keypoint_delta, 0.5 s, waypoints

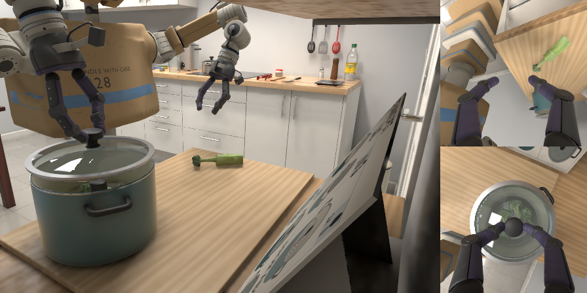R -206 140 485, 34 94 -7, -21 0 -98, 28, tips 0 -22 146, 0 22 146. L -34 192 920, -37 87 -32, 66 0 -75, 52, tips 0 35 146, 0 -34 147. Base. Camera 341, 0 32 95, 100 -2 0

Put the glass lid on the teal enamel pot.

R499511500498500486504500515t500523490i500470486 L500500500503500497497500503i500500500 B500500500
